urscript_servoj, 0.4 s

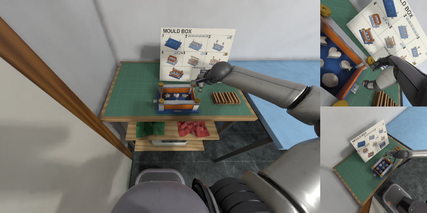R joints 129 59 52 108 -102 -57 54, 541 -209 866, 0 0 -100, 100 -3 0, 36, tips 13 15 105, 19 64 105, 5 64 105, -8 34 55. Torso joints 616. Base. Head 0 54. Camera 124 -4 1279, 58 0 -81, 0 -100 0
servoj([2.2539, 1.0314, 0.9086, 1.8906, -1.7880, -0.9869, 0.9486])
rq_move(141)
set_thumb([0.013, 0.015, 0.105])
set_index([0.019, 0.064, 0.105])
set_middle([0.005, 0.064, 0.105])
set_ring([-0.008, 0.034, 0.055])
set_torso([0.616])
set_base([0.000, 0.000, 0.0000])
set_head([-0.0010, 0.9493])

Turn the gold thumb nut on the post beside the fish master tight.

servoj([2.2117, 0.9229, 0.9524, 1.8877, -1.7986, -1.0009, 1.0559])
rq_move(147)
set_index([0.020, 0.062, 0.106])
set_ring([-0.008, 0.034, 0.054])
set_base([0.000, 0.000, 0.0004])
